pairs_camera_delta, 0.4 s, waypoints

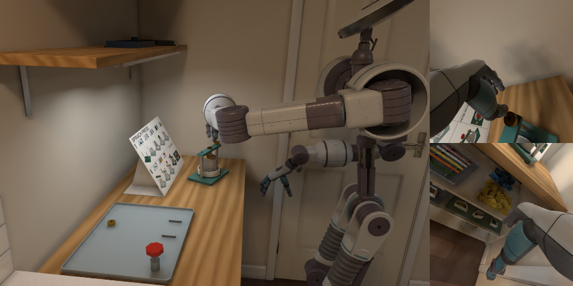R 334 272 1769, 7 93 36, -97 -2 23, 119, tips 21 -14 152, 30 130 154, 6 130 155. L -7 -36 1742, -7 90 44, 27 44 -86, 37, tips 19 -31 152, 30 -88 154, 5 -88 154. Base. Camera 1555, 3 -95 -31

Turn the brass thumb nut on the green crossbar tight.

R: position x=+0 y=+0 z=+0 rotation rx=+0.0 ry=+0.0 rz=+0.1 thumb thumb_x=+0 thumb_y=+0 thumb_z=+0 index index_x=+0 index_y=+0 index_z=+0 middle middle_x=+0 middle_y=+0 middle_z=+0 | L: position x=+28 y=+6 z=-13 rotation rx=+0.2 ry=-0.3 rz=+0.1 grip=+2 thumb thumb_x=+4 thumb_y=+2 thumb_z=+0 middle middle_x=+0 middle_y=+1 middle_z=+0 | base forward=+0 left=+0 turn_left=+0.0
